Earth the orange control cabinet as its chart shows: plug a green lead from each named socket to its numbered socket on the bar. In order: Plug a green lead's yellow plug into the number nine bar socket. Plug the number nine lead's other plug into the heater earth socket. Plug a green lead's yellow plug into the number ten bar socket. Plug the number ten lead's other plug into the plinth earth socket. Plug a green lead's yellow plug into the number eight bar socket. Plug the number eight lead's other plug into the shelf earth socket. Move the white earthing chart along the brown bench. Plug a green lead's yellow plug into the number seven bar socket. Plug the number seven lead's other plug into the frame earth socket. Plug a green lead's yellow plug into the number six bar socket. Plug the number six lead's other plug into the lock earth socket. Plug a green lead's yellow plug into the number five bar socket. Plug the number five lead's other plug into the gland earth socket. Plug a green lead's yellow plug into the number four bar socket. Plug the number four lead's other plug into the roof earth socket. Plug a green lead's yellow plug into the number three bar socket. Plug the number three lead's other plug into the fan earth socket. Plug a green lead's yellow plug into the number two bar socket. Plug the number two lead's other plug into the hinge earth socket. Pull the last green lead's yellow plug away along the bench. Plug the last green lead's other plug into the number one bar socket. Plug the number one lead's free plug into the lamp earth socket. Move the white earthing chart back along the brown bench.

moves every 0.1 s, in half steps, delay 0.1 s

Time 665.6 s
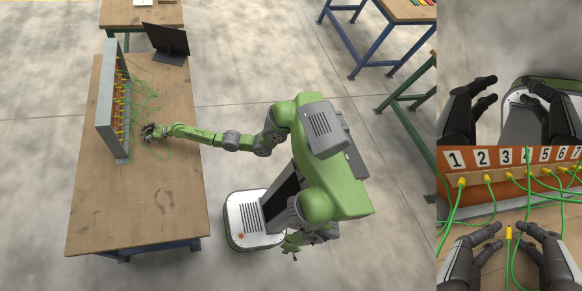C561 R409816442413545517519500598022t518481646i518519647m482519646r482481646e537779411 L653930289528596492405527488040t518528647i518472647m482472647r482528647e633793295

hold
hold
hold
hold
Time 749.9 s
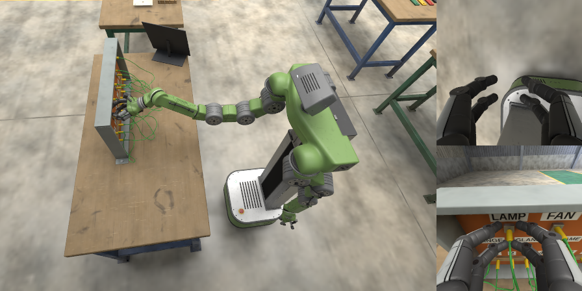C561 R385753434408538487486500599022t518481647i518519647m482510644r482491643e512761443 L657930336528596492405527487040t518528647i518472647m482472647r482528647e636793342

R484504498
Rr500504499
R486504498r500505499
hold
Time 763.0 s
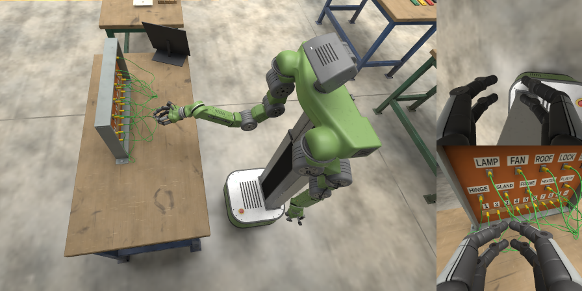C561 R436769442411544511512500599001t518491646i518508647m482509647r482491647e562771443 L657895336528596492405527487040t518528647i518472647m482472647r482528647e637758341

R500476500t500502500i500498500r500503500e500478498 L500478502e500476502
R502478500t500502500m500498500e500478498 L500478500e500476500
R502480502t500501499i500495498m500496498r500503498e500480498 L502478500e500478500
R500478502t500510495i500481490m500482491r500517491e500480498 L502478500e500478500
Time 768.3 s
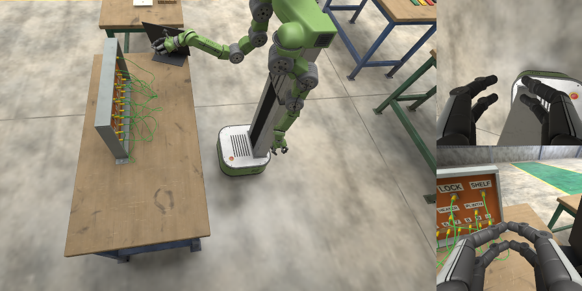C561 R421753559411544511513500599000t518489644i518505645m482507644r482492644e548754559 L642879452528596492405527487040t518528647i518472647m482472647r482528647e621742458

Rt500509496i500488494m500487494r500513494
Rt500521489i500471481m500471482r500529482
Rt500527483i500464471m500464472r500536472
Rt500520488i500472479m500471479r500529479
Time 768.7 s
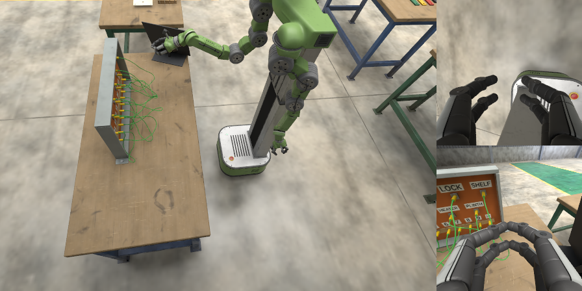C561 R421753559411544512513500599000t518493642i518503643m482504643r482495643e548754559 L642879452528596492405527487040t518528647i518472647m482472647r482528647e621742458

Rt500513493i500480487m500480488r500520488
Rt500506497i500489494m500489494r500511494
Rt500499500i500499499m500499499r500502499
Rt500495502i500504502m500504502r500496502
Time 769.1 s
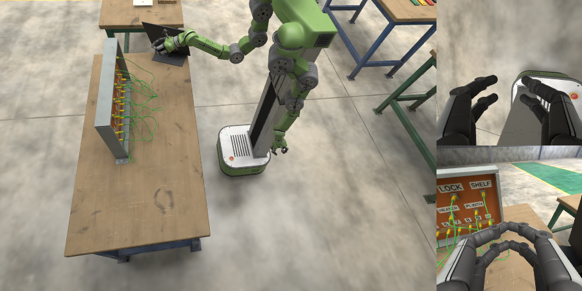C561 R421753559411544512513500599000t518492643i518504644m482506643r482494643e548754559 L642879452528596492405527487040t518528647i518472647m482472647r482528647e621742458

Rt500496501
Rr500498501
Rt500511495i500485492m500484492r500516492
Rt500523487i500469478m500468479r500532479
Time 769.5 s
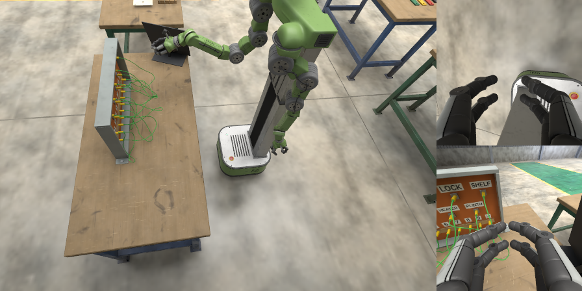C561 R421753559411544512513500599000t518491643i518504644m482506643r482494643e548754559 L642879452528596492405527487040t518528647i518472647m482472647r482528647e621742458

Rt500526484i500465471m500464472r500536472
Rt500519489i500473480m500472480r500528481
Rt500512494i500481488m500481488r500519488
Rt500505498i500490495m500490495r500510495
Rt500498501i500500501m500499500r500501500
Rt500495502i500504503m500503502r500496502
Rt500496501i500503502
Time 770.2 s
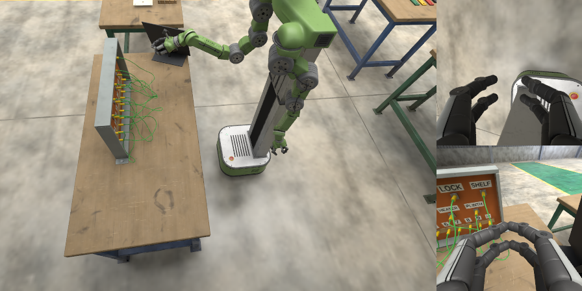C561 R421753559411544512513500599000t518491643i518504644m482506644r482494643e548754559 L642879452528596492405527487040t518528647i518472647m482472647r482528647e621742458

Rt500503498i500495497m500495497r500505497
Rt500517491i500477485m500477485r500523486
Rt500527483i500465471m500465472r500535473
R504496513503500494500t500520488i500470476m500470477r500530477
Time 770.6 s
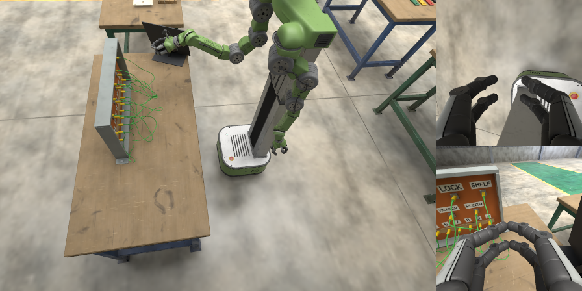C561 R421753559411544512513500599000t518492642i518503643m482505642r482495642e548754559 L642879452528596492405527487040t518528647i518472647m482472647r482528647e621742458

R511488538507502481500t500502497i500492493m500492493r500508493
R518478567513502465500t500478503i500523504m500523504r500478504
R520464591516500452500t500468504i500537505m500536505r500464505
R520454609519500448500t500473504i500534506m500532506r500468506
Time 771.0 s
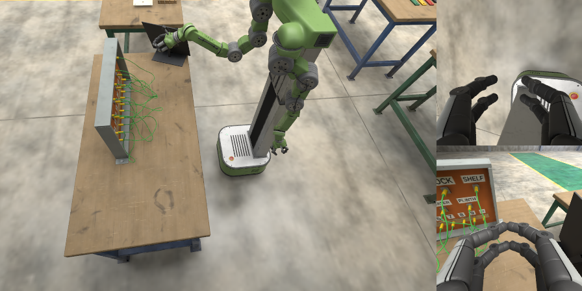C561 R424750568420558515513491599014t518481643i518511644m482514643r482486643e540748562 L642879452528596492405527487040t518528647i518472647m482472647r482528647e621742458

R517450617520506454500t500489501i500518501m500516502r500483502
R515456619521512462500i500505499r500497500
R512464612518516472500t500502500i500500499m500499499
R510472596514518484500i500499500m500498500r500502500
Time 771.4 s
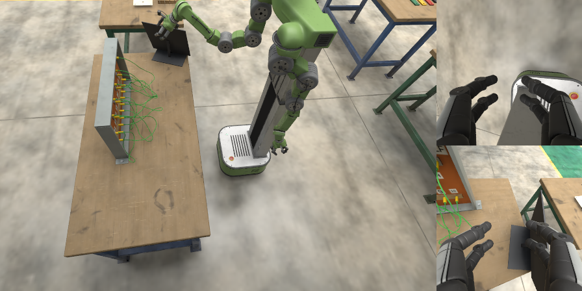C561 R428742593442576528512474596058t518463646i518537647m482537647r482462647e526736568 L642879452528596492405527487040t518528647i518472647m482472647r482528647e621742458

R509480574509516491500t500502501i500498500m500498500r500502500
R506490545507512495500m500498500r500502500
R503494521t500502501i500498500r500502500
Rt500501500
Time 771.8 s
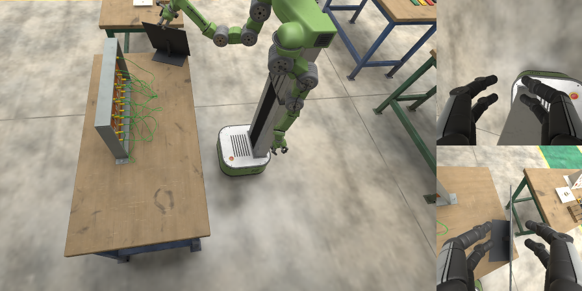C561 R429738607450578538520467592054t518465647i518535647m482535647r482464647e523733571 L642879452528596492405527487040t518528647i518472647m482472647r482528647e621742458

Rt500501500m500499500
Rm500499500r500501500
Rr500501500
Rt500501500i500499500m500499500r500502500
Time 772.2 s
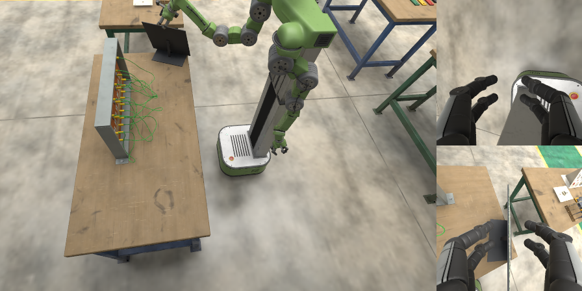C561 R429738607450578539520467592051t518467647i518534647m482533647r482467647e523733571 L642879452528596492405527487040t518528647i518472647m482472647r482528647e621742458

Rm500499500r500501500
hold
Rm500499500
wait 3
R477488487492498515500
R452474470484496532500
R429452456476494547500
R414432447470492561500
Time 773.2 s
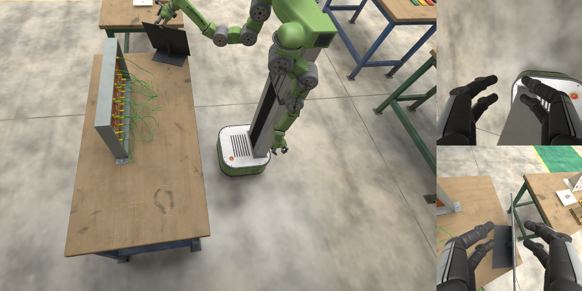C561 R422734603438572532522477595051t518467647i518534647m482533647r482467647e522734571 L642879452528596492405527487040t518528647i518472647m482472647r482528647e621742458

R413410442467492568500
R422396446467490570500
R440382452467488570500
R455374460467488570500
